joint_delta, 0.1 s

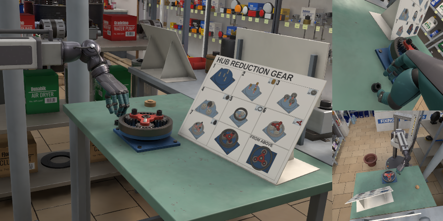R joints -38 89 47 -32 -70 62, 577 304 51, 1 0 -100, 95 -31 1, 32, tips 15 24 122, 21 71 123, 4 71 123, -13 72 119, -28 73 108. Torso joints 606. Base. Camera 982 -986 480, -17 94 -30, 98 19 5

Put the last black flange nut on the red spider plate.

R503487497505524493501t500500500i500500500m500500500r500500500l499500500 B500500500
